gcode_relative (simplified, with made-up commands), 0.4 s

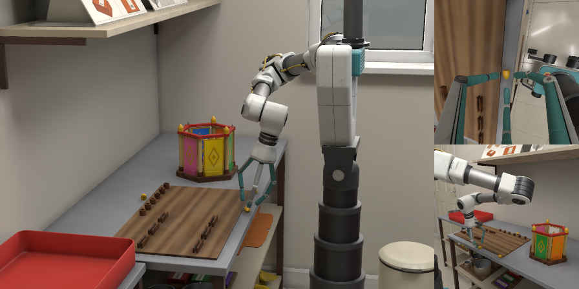R 297 -119 41, 25 4 -97, -91 35 -22, 39, tips 0 -26 200, 22 13 199, -22 13 199. Base. Camera -195 1854 793, 28 -92 -27, -96 -29 -1

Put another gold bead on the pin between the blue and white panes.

G91 G1 X5.7 Y2.7 Z-22.8 A0.0 B0.0 C0.0 S38.6
